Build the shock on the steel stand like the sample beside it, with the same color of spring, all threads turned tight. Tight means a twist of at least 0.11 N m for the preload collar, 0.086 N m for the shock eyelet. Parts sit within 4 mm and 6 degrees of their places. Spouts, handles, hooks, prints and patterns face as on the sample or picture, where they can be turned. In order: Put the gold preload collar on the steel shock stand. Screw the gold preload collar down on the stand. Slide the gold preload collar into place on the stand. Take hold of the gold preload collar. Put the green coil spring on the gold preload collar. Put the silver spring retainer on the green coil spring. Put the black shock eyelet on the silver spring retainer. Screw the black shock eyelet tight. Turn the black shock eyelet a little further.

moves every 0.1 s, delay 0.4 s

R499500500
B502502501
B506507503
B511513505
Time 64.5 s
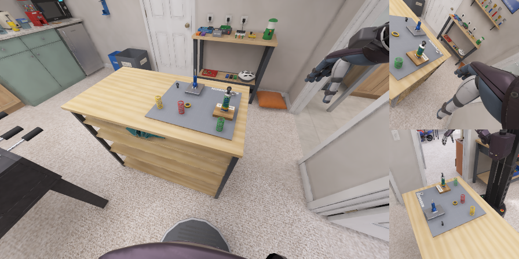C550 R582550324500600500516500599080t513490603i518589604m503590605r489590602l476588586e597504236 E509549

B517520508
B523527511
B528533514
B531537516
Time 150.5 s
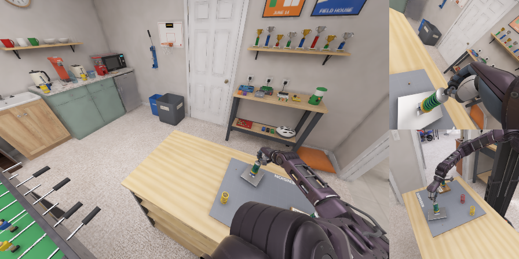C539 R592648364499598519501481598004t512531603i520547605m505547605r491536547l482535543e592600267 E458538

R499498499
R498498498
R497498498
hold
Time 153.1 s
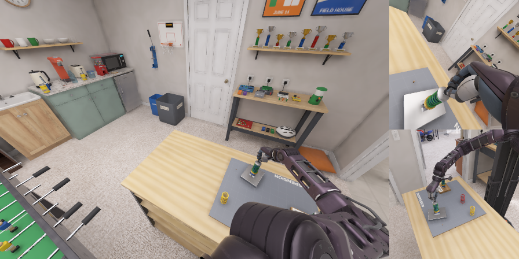C539 R591648364495599511502489599004t513530604i519546605m506547604r491536547l482535543e593597270 E458538

hold
hold
R499501500499500500500
R499502501
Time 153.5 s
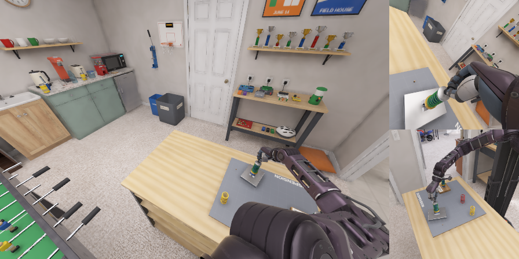C539 R591648364494599511502490599004t513530604i519546605m505547605r491536547l482535543e593597270 E458538

R498503501499500500500
R499502501499500500500
hold
R499502500
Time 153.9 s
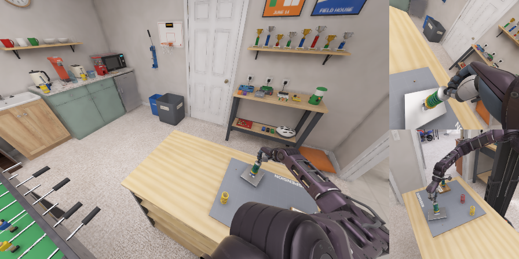C539 R592649364494599510502491600004t512530604i519546605m505547605r491536547l482535543e593597271 E458538

hold
R499501500
hold
Rt501506498i500498499m500498499
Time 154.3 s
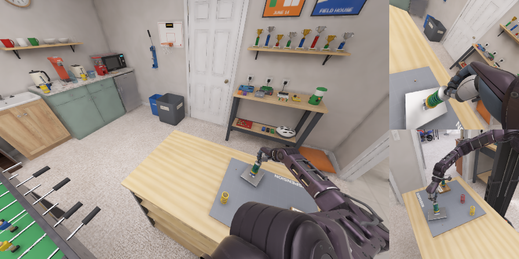C539 R592649364494599509502491600005t511529604i519546605m505547605r491536547l482535543e593596271 E458538

Rt499500500i500499500m500499500
Rt500498500i500502500m500502500
Rt500496500i500504500m500505500
Ri500504500
Rt500497500
Rt501500500i500503500m500502500r500500501l500500501
Ri500503500r500499504l500499503
R498499500497497500500t501499500i500504500m500503500r500499503l500499502
R498499501491493499500i501503500r500499505l501499504
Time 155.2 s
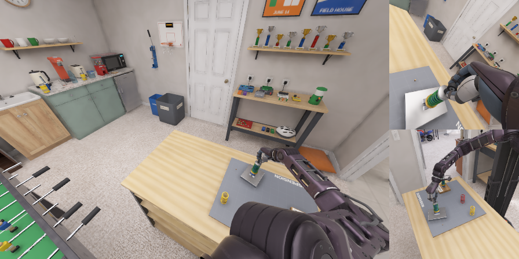C539 R592650364494599509502491600014t511525604i519550605m505552605r491536547l482535543e593597271 E458538

R498498503487489497500t500497500i501503500m500504500
R497498503485487496500r500499504l500500502
R497498503485486496500t500497500i500503500m500503500l500500501
R497497502485487496500l500500501
R497497502486487495500t501496500i500504500m500503500
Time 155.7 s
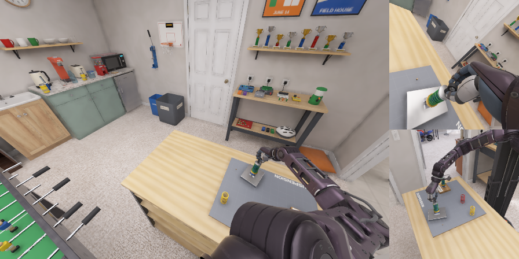C539 R592650364494600501496499600018t512524604i520554605m505554605r491535552l482533547e594593276 E458538

R496498501486487494500l501500501
R496498502486487494500t500496500i500503500m500503500
R496498501486488493500i500502500
R492500503490488494500
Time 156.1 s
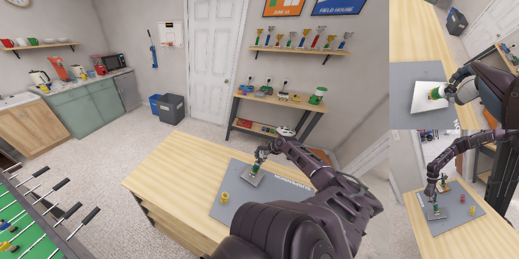C539 R591649364502598480478520596024t512521604i520558605m505558605r491534555l482533549e592586288 E458538

R485506506495489496500
R482507509498490499500
R486504510500491500500
R492500510501491500500t500503500
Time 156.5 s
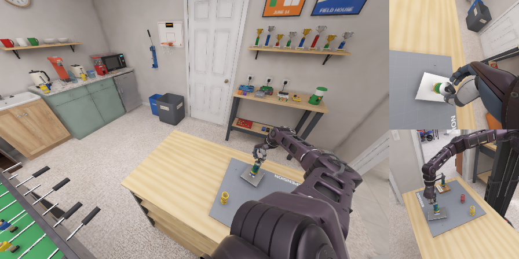C539 R591649364515592463464540585031t513517604i520561605m505561605r491534555l482533549e587581299 E458538

R498500509501491500500t499504500
R503500507500491500500t498504500
R506500504500490500500
R508500500500490500500t496502499
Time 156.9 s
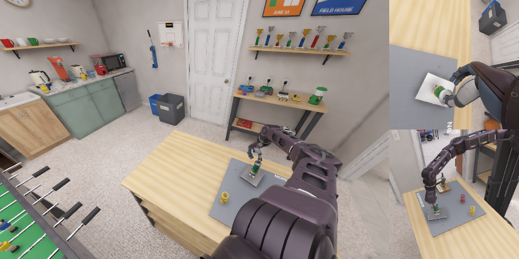C539 R586651368522590463454543578035t514514605i520561605m505561605r491534555l482533549e583581305 E458538

R508499494500490500500
R506499489500491500500t498498500e506495496
R503499486500491500500t498497500e510493492
R499499485500491500500t499495501e511493491
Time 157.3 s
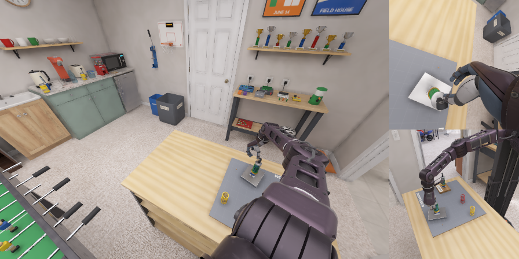C539 R588651371526591467444542571029t514519605i520561605m505561605r491534555l482533549e579583308 E458538

R494499485500490500500t500495501e511493490
R490499487500490500500t502495501
R486499490500491500500t504496501
R484498495500491500500t505499500
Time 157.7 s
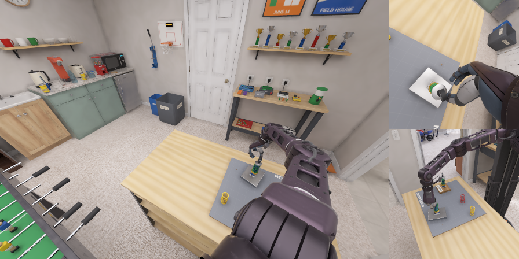C539 R590651368530591470435542563028t511521604i520561605m505561605r491534555l482533549e583580305 E458538

R485498501500491500500t506502500
R488499506500491500500t504505500
R492499509500491500500t502507500
R497499510500491500500t500507499
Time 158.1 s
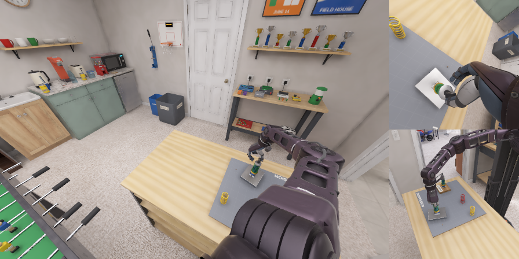C539 R586651364534590475427543554037t509512605i520561605m505561605r491534555l482533549e585579303 E458538

R503499508500490500500t498505499
R507499505500490500500t494505499
R509499500500491500500t494502500
R509499494500491500500t495499500
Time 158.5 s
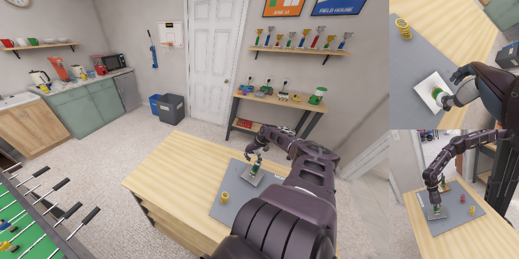C539 R584651367537590479421543544034t518514605i520561605m505561605r491534555l482533549e582580307 E458538

R508499489500490500500
R505499486501490500500t497496501
R500499485501491500500t499495501e512489492
R495499484500491500500t501494501
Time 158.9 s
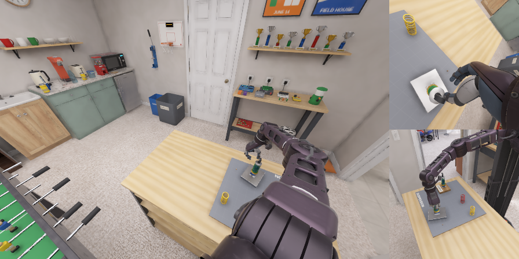C539 R587651369539591484416542534027t514522604i520561605m505561605r491534555l482533549e580581308 E458538

R491499486499491500500t503495501
R488499490500491500500t505498500
R485498494500491500500t506502500
R486498497500493500500t506505500
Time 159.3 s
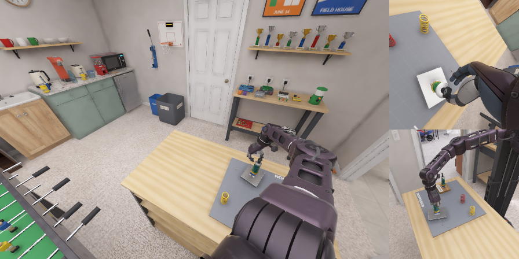C539 R588651364541591490412542522030t508519604i520561605m505561605r491534555l482533549e584577304 E458538

R491498499500496500500t504508500
Rt501508499
Rt499507499
hold
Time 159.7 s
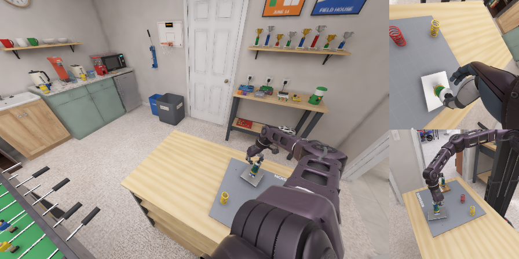C539 R584651362542590495410543510039t513510605i520561605m505561605r491534555l482533549e585577303 E458538

Rt497504500
R498499499
Rt496503500
Rt497502499
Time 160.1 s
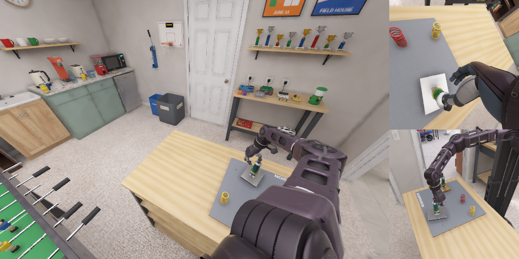C539 R584651362542591496410543508032t516517604i520561605m505561605r491534555l482533549e586577303 E458538

R497499501500498500500t497501499
R495500504500495500500
R496499506500492500500t497500500
R499499508500491500500t497499500e491500510
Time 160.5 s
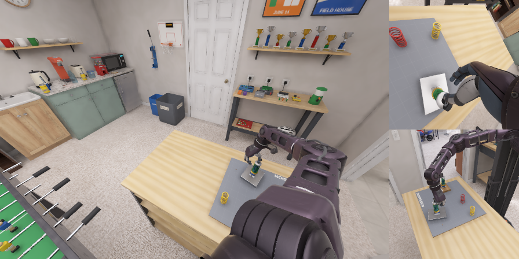C539 R584651362542591496410543509030t514519605i520561605m505561605r491534555l482533549e585577303 E458538

R503499507500491500500t497498500e491501510
R507499504500490500500t498497501
R510499500500490500500t498496501
R511500495500491500500t500496501
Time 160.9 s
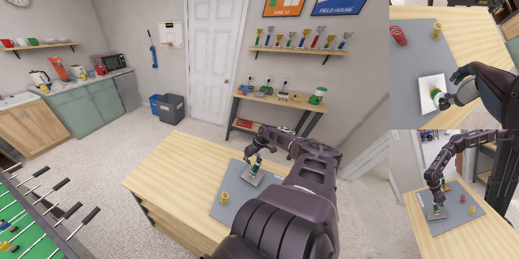C539 R583651364542591499409542502028t513520604i520561605m505561605r491534555l482533549e583577306 E458538

R510499490500491499500
R507499486500491499500t502498500
R502499484500490500500t503498500
R497499484500491500500t505500500e509491493
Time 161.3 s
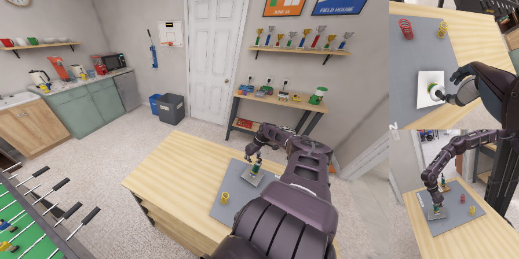C539 R586651366542591505410542490030t510518604i520561605m505561605r491534555l482533549e581578308 E458538

R493499485500491500500t506503500e508492492
R488498488500491500500t506506500
R486498493500491500500t503509499
R486498499500491500500t500511499
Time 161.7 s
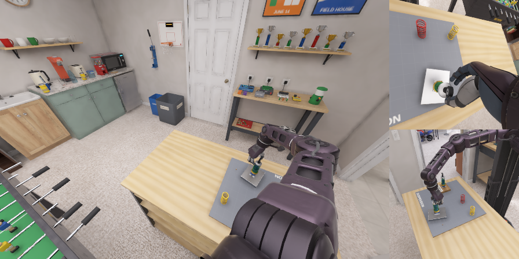C539 R589651362541591510412542478037t509512605i520561605m505561605r491534555l482533549e585574305 E458538

R487499504500490500500t496511499
R490499508500490501500t494509499
R497499510500490500500t494505499
R504498509500490500500t494502500
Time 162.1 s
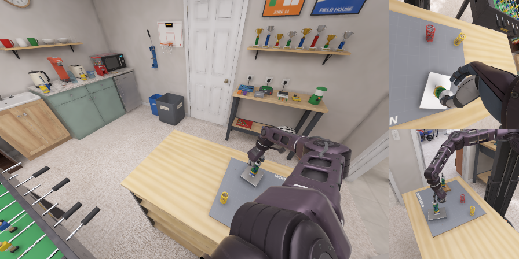C539 R585651359540590515416543467037t519512605i520561605m505561605r491534555l482533549e586573304 E458538

R508498505500490500500t495498500e492499509
R511499500500491500500t496495501
R513499496500491500500t499494501
R512499491500491500500t501493501e504497496
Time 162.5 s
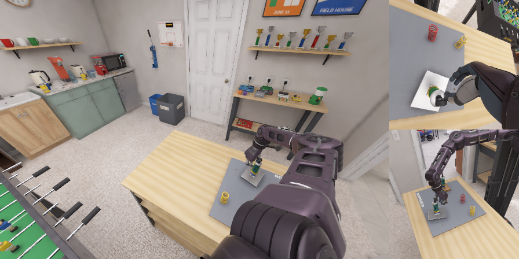C539 R584651362537591520421543456025t514524603i520561605m505561605r491534555l482533549e583571308 E458538

R508500487500490500500t502494501e506493496
R503500484500490500500t503495501e510495490
R499499484500491500500t504497500e511499488
R496498485500491500500t505501500e511504486
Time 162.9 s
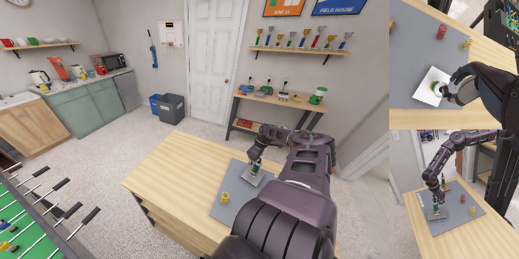C539 R588651363534591525427542446028t509521604i520561605m505561605r491534555l482533549e583571308 E458538

R492497489500491500500t504504500e508505488
R489498494501491500500t503506500e504504495
R488499499500491499500t501507500e499503500
R489499504500491500500t498507499
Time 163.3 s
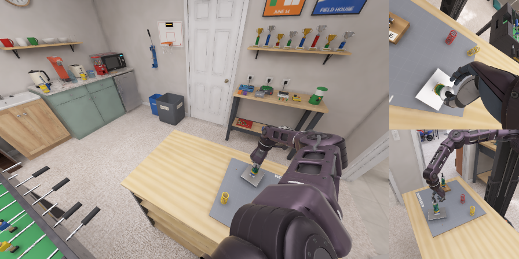C539 R590652358530591529435542437037t511511605i520561605m505561605r491534555l482533549e586570304 E458538

R492499508500490500500
R496500511500490500500t492504499e489496514
R498500510500491500500
R495500505t489499500
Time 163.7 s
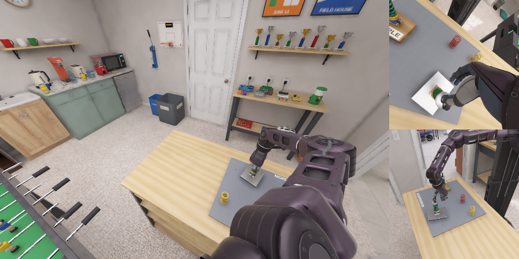C539 R586651357527591533444542429033t519516605i520561605m505561605r491534555l482533549e587571303 E458538

R493498499t487496501
R494491498t486495501
R498484501t488495500
R504482504t493492500
